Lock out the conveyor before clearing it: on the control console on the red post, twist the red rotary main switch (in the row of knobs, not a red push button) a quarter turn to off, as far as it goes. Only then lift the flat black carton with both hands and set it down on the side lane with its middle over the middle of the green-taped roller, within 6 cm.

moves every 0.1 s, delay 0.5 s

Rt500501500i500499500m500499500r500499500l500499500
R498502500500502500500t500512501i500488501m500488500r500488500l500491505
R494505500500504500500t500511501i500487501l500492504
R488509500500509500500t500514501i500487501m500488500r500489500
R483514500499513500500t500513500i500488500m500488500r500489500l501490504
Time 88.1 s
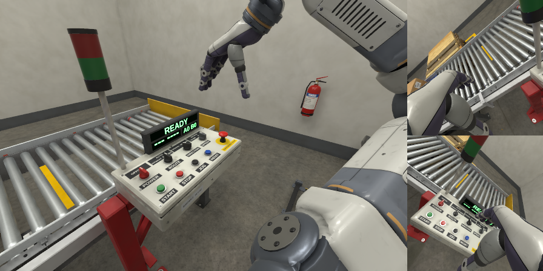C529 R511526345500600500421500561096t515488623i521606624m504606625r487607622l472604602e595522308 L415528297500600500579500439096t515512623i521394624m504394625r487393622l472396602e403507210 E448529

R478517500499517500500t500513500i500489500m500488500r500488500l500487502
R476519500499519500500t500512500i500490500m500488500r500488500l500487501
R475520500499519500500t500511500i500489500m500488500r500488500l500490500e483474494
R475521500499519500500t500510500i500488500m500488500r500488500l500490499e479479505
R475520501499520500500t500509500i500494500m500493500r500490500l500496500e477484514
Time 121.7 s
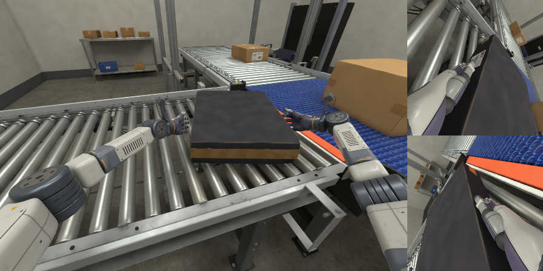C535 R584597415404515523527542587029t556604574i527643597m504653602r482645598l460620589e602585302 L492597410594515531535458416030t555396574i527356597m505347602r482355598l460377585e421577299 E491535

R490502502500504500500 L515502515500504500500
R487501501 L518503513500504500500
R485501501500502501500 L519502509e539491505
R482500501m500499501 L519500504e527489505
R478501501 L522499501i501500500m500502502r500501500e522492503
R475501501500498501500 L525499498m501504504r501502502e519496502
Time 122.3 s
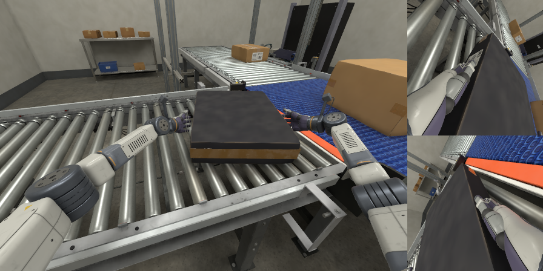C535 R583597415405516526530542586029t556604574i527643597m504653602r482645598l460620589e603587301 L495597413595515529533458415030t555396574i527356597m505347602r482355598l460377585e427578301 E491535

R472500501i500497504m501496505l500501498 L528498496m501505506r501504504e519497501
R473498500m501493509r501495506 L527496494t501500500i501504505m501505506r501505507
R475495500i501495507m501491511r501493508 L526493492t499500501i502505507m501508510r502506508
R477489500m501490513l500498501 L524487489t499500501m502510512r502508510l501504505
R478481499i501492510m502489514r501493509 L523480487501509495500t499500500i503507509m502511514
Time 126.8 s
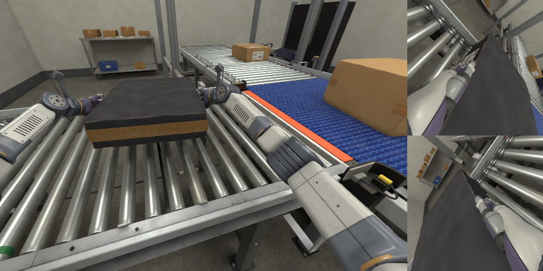C535 R481576425404520518526542587029t556604574i527643597m504653602r482644598l460624584e555573320 L407576411583520552555457428031t555396574i527356596m504346601r482355597l460378586e391565285 E491535

Ri502483515 L532489497r506513512 B500500516
Rm506480518 Lr506513512 B500500517
B500500517
Lm506521518l499500500 B501500517
Rm506480518 B501500516
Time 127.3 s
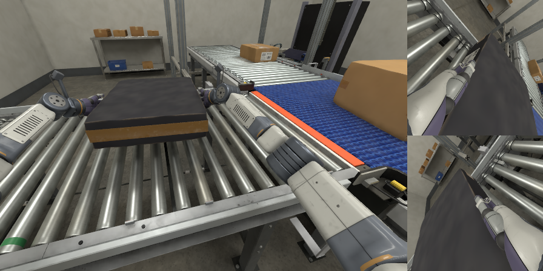C535 R481576425404520518525542587029t556604574i527643597m504654602r482645598l460624584e556573320 L407576411583519552555457428030t555396574i527357597m504346601r482355597l460378586e391565286 E491535

Rm506481517 Li500515513l499499499 B500500514
B500500512
B500500510
Rr503490510 Li500515514 B500500508
Ri501483516 B500500506
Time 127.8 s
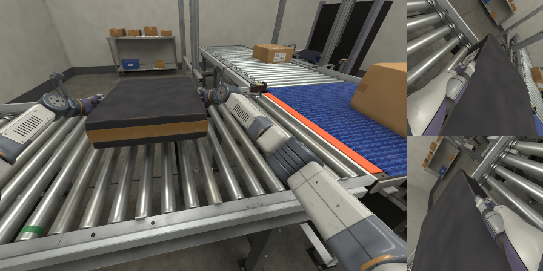C535 R481576425404520518525542587030t556604574i527644596m504654601r482645597l460624584e556573320 L407576411583519552555457428030t555396574i527357597m504346601r482355597l460378586e391565286 E491535

hold
Rm506480517 Lm506522518 B500500501
B500500502
B500500506
Rm506478518 Lr506512512 B500500509
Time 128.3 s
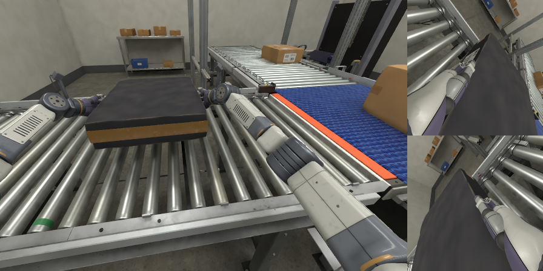C535 R481576425404520518525542587030t556604574i527644596m504654601r482645597l460624584e555573320 L407576411583519552555457428030t555396574i527357597m504346601r482355597l460377585e391565285 E491535

Ri502482516 B500500511
Li499514513 B500500513
Ri502482516 B500500515
Rm506478518r503490511 B500500516
Lr506512512 B500500517
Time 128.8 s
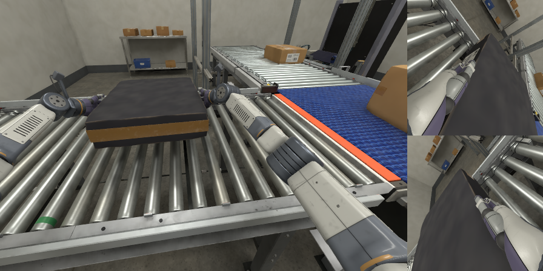C535 R481576425404520518525542587030t556604574i527644596m504654601r482645597l460624584e555573320 L407576411583519552555457428030t555396574i527357597m504347602r482356598l460377585e391565285 E491535

Rm506478519 B500500517
Rr504489511 Lr506511511 B501500517
Rr504488512 B501500516
Lm506522519 B500500515
Rr504488511 B500500513
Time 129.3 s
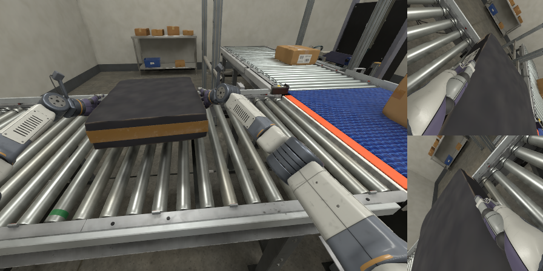C535 R481576425404520518525542587030t556604574i527644597m504653601r482645598l460624584e556573320 L407576411583519552555457428030t555396574i527357597m504346601r482355598l460377585e391565286 E491535

Rr504488511 Lr506511510 B500500511
Li500515514m506523519 B500500509
Rr503492508 B500500506
Ri502483514r503491508 Lr507513512 B500500503
hold
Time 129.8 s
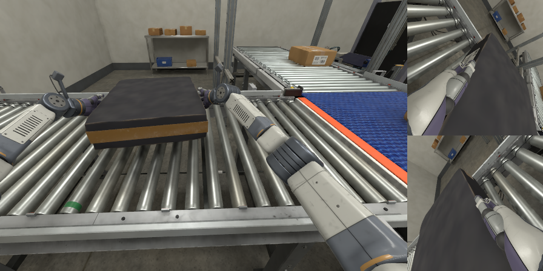C535 R481576425404520518525542587029t556604574i527643597m504653602r482645598l460624584e556573319 L407576411583519552555457428030t555396574i527356597m504346601r482355597l460377585e391565285 E491535

Rr504491508 Lm507523519 B500500502
B500500505
Lm506524519 B500500508
Ri502482515r503491509 B500500511
B500500513
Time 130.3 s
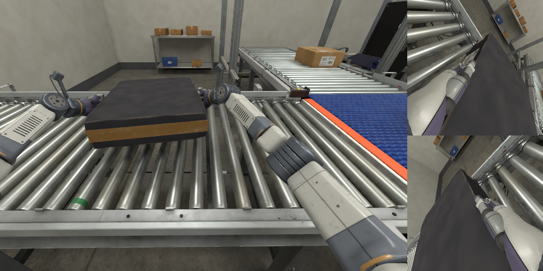C535 R481576425404520518525542587029t556604574i527643597m504653602r482644598l460624584e555573320 L407576411583519552555457428030t555396574i527356597m504346601r482355597l460377585e391565285 E491535

B500500514
Ri502482516 Lm507523520 B500500515
Li500515513 B501500516
Lr506512511 B501500517
B500500517
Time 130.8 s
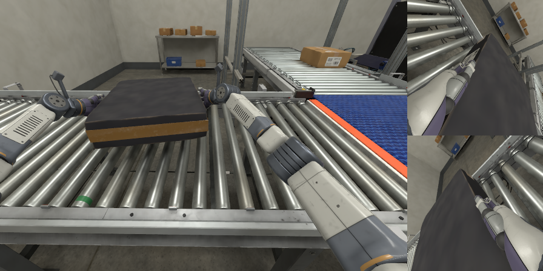C535 R481576425404520518525542587029t556604574i527643597m504654602r482644598l460624584e556573320 L407576411583519552555457428030t555396574i527357597m504347602r482355597l460377585e391565285 E491535

B500500517
Li500514513m506524519 B500500515
B500500514
Rm506477518 Lm506522518 B500500512
Lm506523519r506511511 B500500509
